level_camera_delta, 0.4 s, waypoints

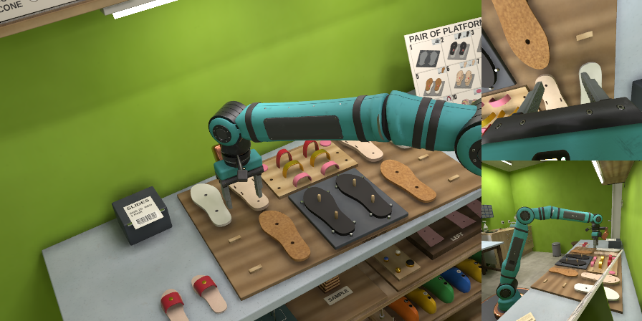R -104 848 1012, 0 100 0, -92 0 -39, 73. Camera 1746, -8 58 81, 99 13 0

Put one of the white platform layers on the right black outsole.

R422521521500502501500
